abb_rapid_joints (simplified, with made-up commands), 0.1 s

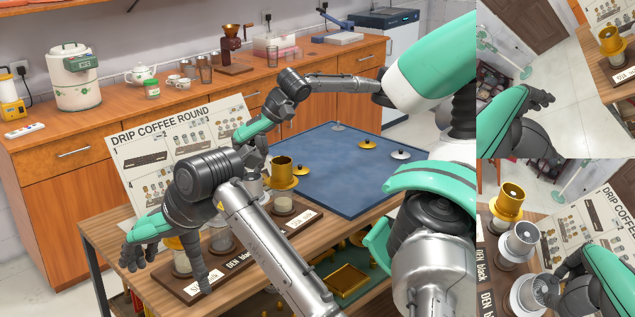R joints 103 30 -76 105 72 -75 42, 517 26 176, 0 0 -100, 83 55 0, 4, tips 16 33 124, 16 62 126, 7 43 71, -10 41 64, -21 40 58. L joints 114 114 -69 124 98 -85 11, 350 447 243, 0 0 -100, -100 1 0, 96, tips 15 12 123, 21 -106 124, 4 -106 125, -13 -107 122, -28 -104 102. Torso joints 199. Base. Camera -84 818 685, 56 -70 -43, -80 -60 -7
T_ROB_R: MoveAbsJ [102.5,30.5,-76.4,104.5,71.5,-75.4,41.6], v10, fine, tool0;
T_ROB_R: g_MoveTo 4.2;
T_ROB_R: Set_thumb [15.6,33.3,124.4];
T_ROB_R: Set_index [15.8,61.7,126.0];
T_ROB_R: Set_middle [6.7,43.5,71.4];
T_ROB_R: Set_ring [-9.6,40.8,63.8];
T_ROB_R: Set_little [-21.0,39.6,57.5];
T_ROB_L: MoveAbsJ [114.2,113.9,-68.5,124.0,97.9,-84.7,11.1], v10, fine, tool0;
T_ROB_L: g_MoveTo 96.0;
T_ROB_L: Set_thumb [15.1,12.0,123.1];
T_ROB_L: Set_index [21.1,-105.7,124.2];
T_ROB_L: Set_middle [4.0,-106.3,125.3];
T_ROB_L: Set_ring [-12.5,-106.8,121.6];
T_ROB_L: Set_little [-28.1,-104.4,102.2];
Set_torso [199.1];
Set_base [0.0,0.0,0.0];

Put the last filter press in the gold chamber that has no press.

T_ROB_R: MoveAbsJ [103.6,35.4,-74.4,107.0,73.9,-77.3,40.9], v200, fine, tool0;
T_ROB_R: g_MoveTo 5.4;
T_ROB_R: Set_thumb [15.1,31.7,124.4];
T_ROB_R: Set_index [15.8,61.7,125.9];
T_ROB_R: Set_middle [6.7,43.5,72.8];
T_ROB_R: Set_ring [-9.6,40.3,65.3];
T_ROB_R: Set_little [-21.0,39.6,58.5];
T_ROB_L: MoveAbsJ [114.2,113.8,-68.5,124.1,97.9,-84.7,11.3], v10, fine, tool0;
